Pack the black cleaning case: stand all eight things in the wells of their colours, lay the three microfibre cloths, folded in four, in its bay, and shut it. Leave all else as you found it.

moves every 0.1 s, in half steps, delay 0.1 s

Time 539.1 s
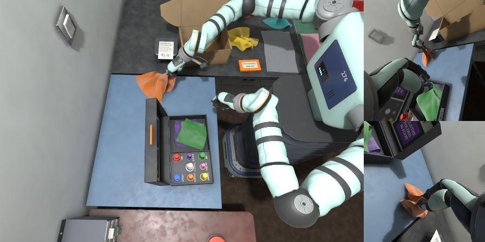C567 R492687382492598516410500457000t511533605i518538604m504541606e568641438 L539674335493600505582509443010t513472604i518449605m504450605e567626245

R517464505496504499500
R521454507494506497500
R524446507494504497500
R526444508497504497500
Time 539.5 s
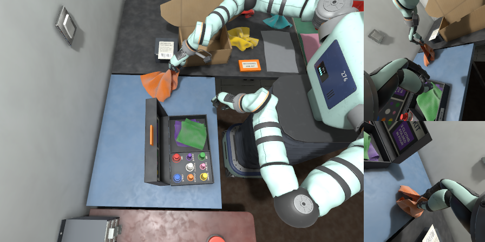C567 R496679383494599512408499460000t511533605i518538604m504541606e569638442 L539674335493600505582509443010t513472604i518449605m504450605e567626245

R526444508496506496500
R527446506494506497500
R527446506494506497500
R528448508496506496500
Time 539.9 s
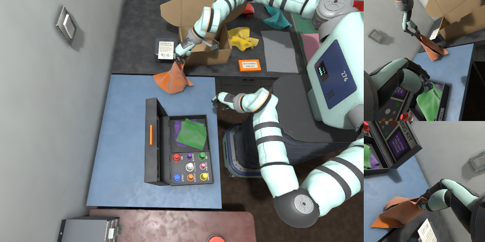C567 R501666385496599509407499464000t511533605i518538604m504541606e571631446 L539674335493600505582509443010t513472604i518449605m504450605e567626245

R533448506494506497500
R536450506494506497500
R537452505494506497500
R537452505494506497500
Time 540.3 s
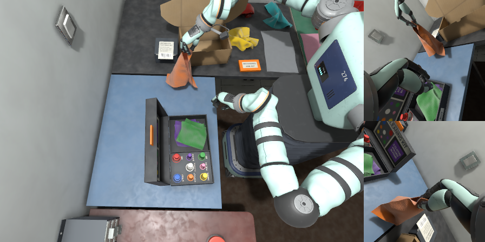C567 R508654386498600505405500469000t511533605i518538604m504541606e574624451 L539674335493600505582509443010t513472604i518449605m504450605e567626245

R537452505494506497500
R534458505494506497500
R530464504
R521474501497502497500
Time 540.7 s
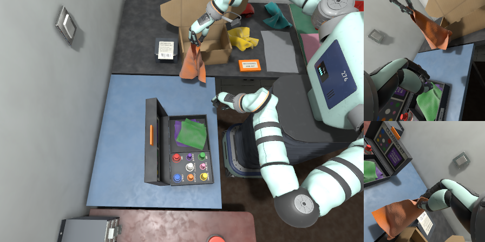C567 R515645387499600501404500473000t511533605i518538604m504541606e578617455 L539674335493600505582509443010t513472604i518449605m504450605e567626245

R513486501499502499500
R507494501
hold
hold
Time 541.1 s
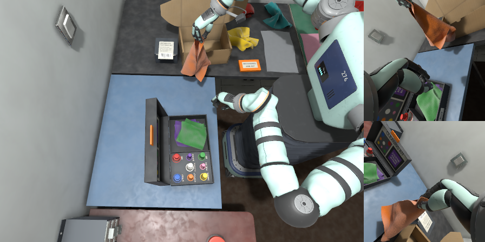C567 R518641388500600500403500474000t511534605i518538604m504541606e579614456 L539674335493600505582509443010t513472604i518449605m504450605e567626245

hold
hold
hold
hold
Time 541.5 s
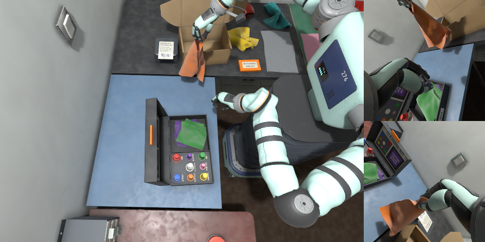C567 R518641388500600500404500474000t511534605i518538604m504541606e579614456 L539674335493600505582509443010t513472604i518449605m504450605e567626245

hold
hold
hold
hold
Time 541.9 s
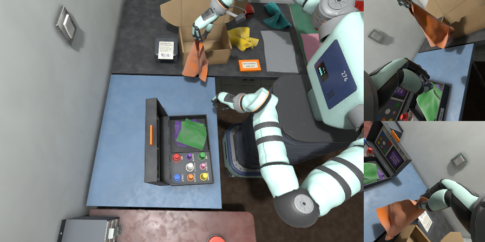C567 R518641388500600500404500474000t511534605i518538604m504541606e579614456 L539674335493600505582509443010t513472604i518449605m504450605e567626245

hold
hold
hold
hold
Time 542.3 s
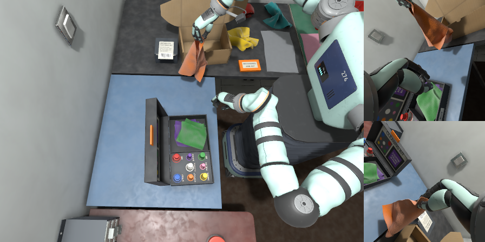C567 R518641388500600500404500474000t511534605i518538604m504541606e579614456 L539674335493600505582509443010t513472604i518449605m504450605e567626245

hold
hold
hold
hold
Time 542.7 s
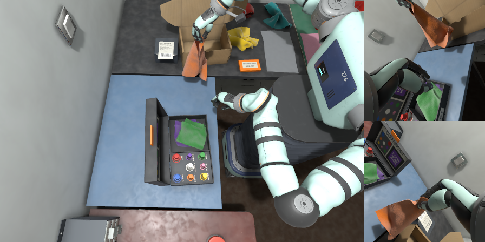C567 R518641388500600500404500474000t511534605i518538604m504541606e579614456 L539674335493600505582509443010t513472604i518449605m504450605e567626245

hold
hold
hold
hold
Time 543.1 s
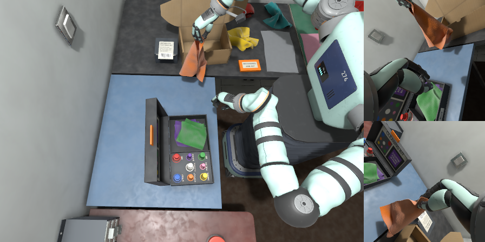C567 R518641388500600500404500474000t511534605i518538604m504541606e579614456 L539674335493600505582509443010t513472604i518449605m504450605e567626245

hold
hold
hold
hold
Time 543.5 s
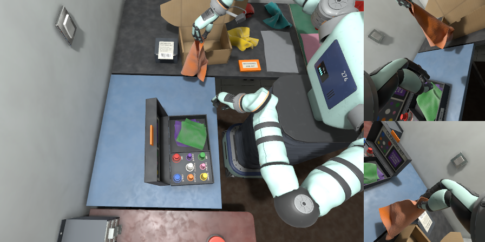C567 R518641388500600500404500474000t511534605i518538604m504541606e579614456 L539674335493600505582509443010t513472604i518449605m504450605e567626245

hold
hold
hold
hold
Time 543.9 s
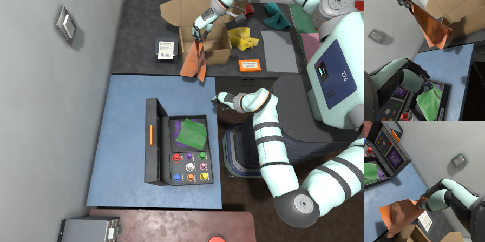C567 R518641388500600500404500474000t511534605i518538604m504541606e579614456 L539674335493600505582509443010t513472604i518449605m504450605e567626245

hold
hold
hold
hold
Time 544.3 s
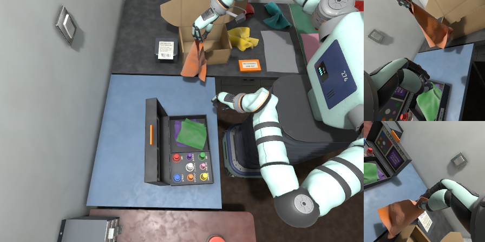C567 R518641388500600500404500474000t511534605i518538604m504541606e579614456 L539674335493600505582509443010t513472604i518449605m504450605e567626245

hold
hold
hold
hold
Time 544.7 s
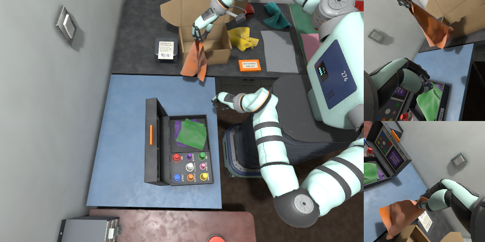C567 R518641388500600500404500474000t511534605i518538604m504541606e579614456 L539674335493600505582509443010t513472604i518449605m504450605e567626245

hold
hold
L503502500501498499500t500502500i500498500m500498500
L501502501506496497500t500507500i500493500m500492500
L499504504511492494500t500512500i500488500m500487500
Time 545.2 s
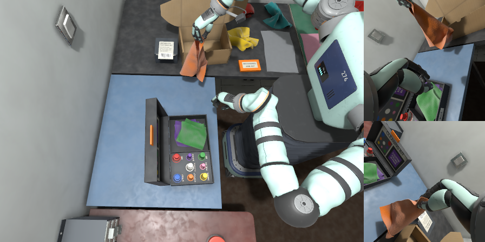C567 R518641388500600500404500474000t511534605i518538604m504541606e579614456 L539674335493600506582509444011t513473604i518449605m504449605e567626245

L496506507514486491500t500511500
L495506509517484488500i500493500
L496508510519482485500
L496510510521480487500
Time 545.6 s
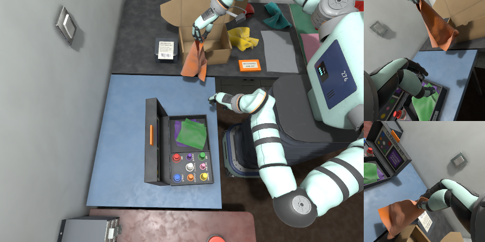C567 R518641388500600500404500474000t511534605i518538604m504541606e579614456 L538675337499599516588508453034t513484604i518437605m504437605e567629245

L495508511521480487500
L495508511522482485500
L496510510521480487500
L496510510521480487500
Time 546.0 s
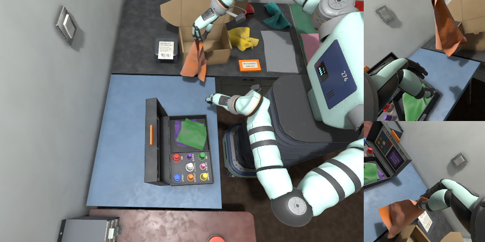C567 R518641388500600500404500474000t511534605i518538604m504541606e579614456 L536676340507595532594504467036t513485604i518436605m504436605e568634245

L496510510522482485500
L495508511521480487500
L495510511521480487500
L496510510521480487500
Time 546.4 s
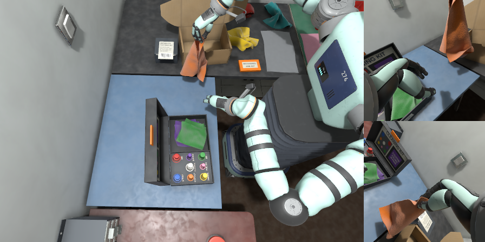C567 R518641388500600500404500474000t511534605i518538604m504541606e579614456 L535678344510587548598498483036t513485604i518436605m504436605e569640245

L497510511521480487500
L497510511521482487500
L496510510521482487500
L497510511522480485500
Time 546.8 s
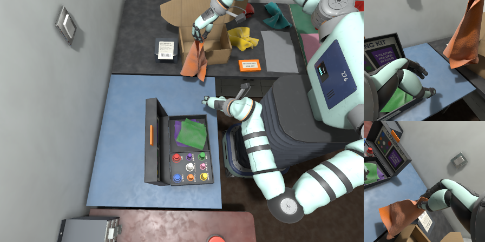C567 R518641388500600500404500474000t511534605i518538604m504541606e579614456 L534679346511578561599490495036t513485604i518436605m504436605e571647246

L497510511522480485500
L497510511521480487500
L497510511521480487500
L497512511521480487500
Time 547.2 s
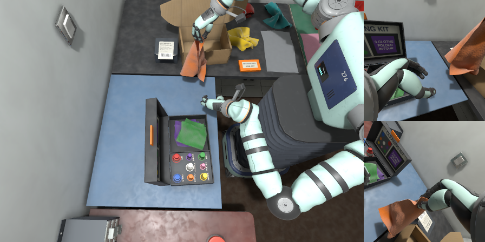C567 R518641388500600500404500474000t511534605i518538604m504541606e579614456 L532681350508564577597477509036t513485604i518436605m504436605e574654247

L497510511521480487500
L497510511521480487500
L496512513521482487500e513530515
L496514516521482487500e513530518
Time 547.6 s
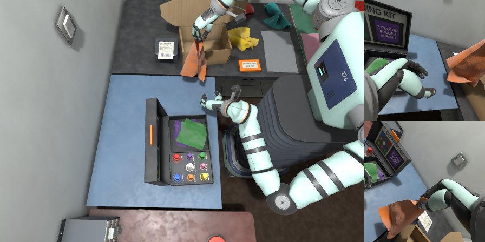C567 R518641388500600500404500474000t511534605i518538604m504541606e579614456 L531682352503552585593466517036t513485604i518436605m504436605e578662250

L496514516521480487500e516534521
L498512517522480485500e520538525
L499512518522480485500e528548532
L496514518521480487500e536556540
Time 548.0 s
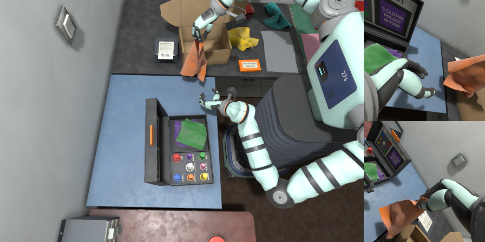C567 R518641388500600500404500474000t511534605i518538604m504541606e579614456 L529685357494535593584451524036t513485604i518436605m504436605e581670255

L496514518521480487500e542558546
L496514518521480487500e545554551
L496514518521480487500e548550554
L497512514520482488500e547542556
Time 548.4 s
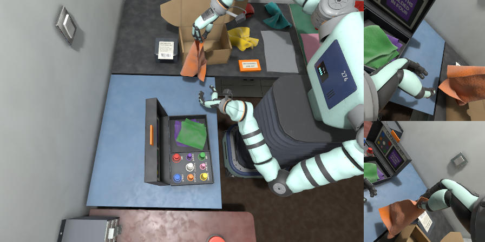C567 R518641388500600500404500474000t511534605i518538604m504541606e579614456 L528687361483521596574438527036t513485604i518436605m504436605e590683265

L499510513515484490500e541534550
L500508508510488493500e526520536
L502506504506494497500
L501502501504498498500
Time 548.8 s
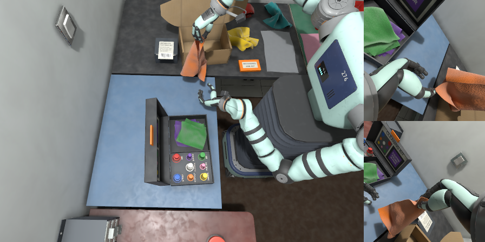C567 R518641388500600500404500474000t511534605i518538604m504541606e579614456 L526689364473512596565429527036t513485604i518436605m504436605e599690275

L501502499
hold
hold
hold
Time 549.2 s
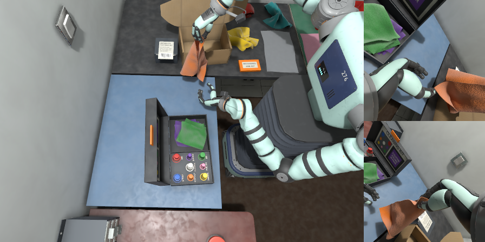C567 R518641388500600500404500474000t511534605i518538604m504541606e579614456 L526689365472510595564428526036t513485604i518436605m504436605e600690275

L501502501
L500502506
L497502514
L498500520
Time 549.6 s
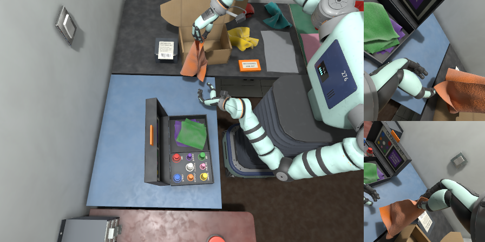C567 R518641388500600500404500474000t511534605i518538604m504541606e579614456 L526689366472510595564428527036t513485604i518436605m504436605e599690276

L496500524
L494502527
L494502530
L494502530
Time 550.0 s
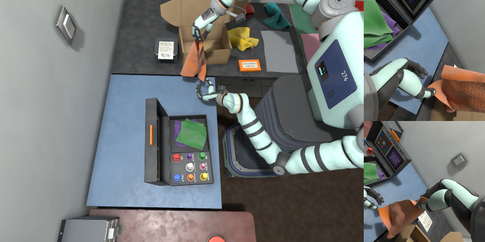C567 R518641388500600500404500474000t511534605i518538604m504541606e579614456 L524689372472510596564428526036t513485604i518436605m504436605e598690281

L495502526
L496502521
L499502513
L502502507
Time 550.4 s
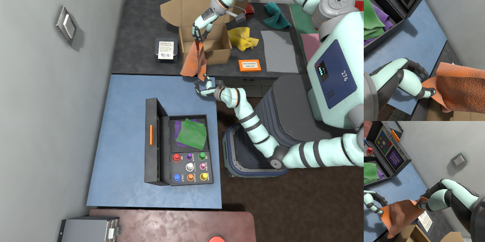C567 R518641388500600500404500474000t511534605i518538604m504541606e579614456 L523690378472510596565428526036t513485604i518436605m504436605e596689287

L500502503
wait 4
L503500497
hold
L503500497
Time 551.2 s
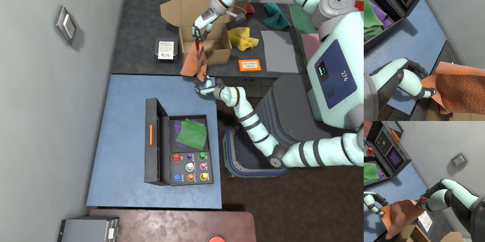C567 R518641388500600500404500474000t511534605i518538604m504541606e579614456 L523690379472510595564428526036t513485604i518436605m504436605e596688288

hold
hold
hold
hold
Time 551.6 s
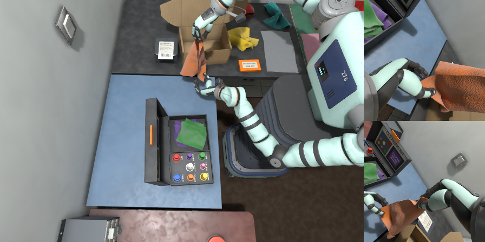C567 R518641388500600500404500474000t511534605i518538604m504541606e579614456 L523690378472510595564428527036t513485604i518436605m504436605e596688288

hold
Lt500499500i500501500m500501500
Lt500495500i500505500m500505500
hold
Li500505500m500505500
Lt500496500i500505500m500505500
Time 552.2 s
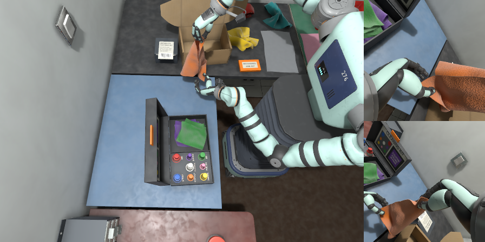C567 R518641388500600500404500474000t511534605i518538604m504541606e579614456 L523690378472510595564428527029t513482604i518440605m504440605e596688288

Li500505500m500505500
Lt500497500i500505500m500505500
Lt500496500i500505500m500505500
Li500505500m500505500
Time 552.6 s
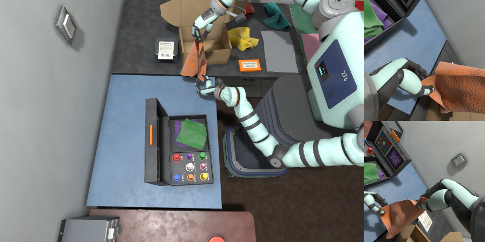C567 R518641388500600500404500474000t511534605i518538604m504541606e579614456 L523690378472510595564428527020t513478604i518445605m504445605e596688288

Lt500496500i500505500m500505500
Lt500496500i500505500m500505500
Lt500496500i500505500m500505500
Lt500496500i500505500m500505500
